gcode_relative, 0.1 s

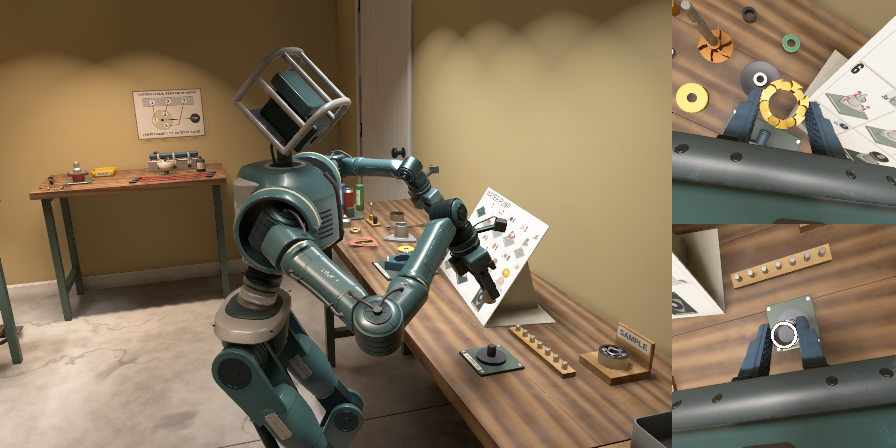R 501 -156 178, 47 16 -87, 31 -95 -1, 27. L 431 445 167, 45 33 -83, 58 -81 -1, 49. Base. Camera 302 -1280 676, -11 95 -29, 99 11 -3

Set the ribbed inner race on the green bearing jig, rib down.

T1 G91 G1 X0.0 Y0.0 Z-2.6 A0.0 B0.0 C0.0 S22.5
T2 G91 G1 X0.0 Y0.0 Z0.0 A0.0 B0.0 C0.0 S43.0
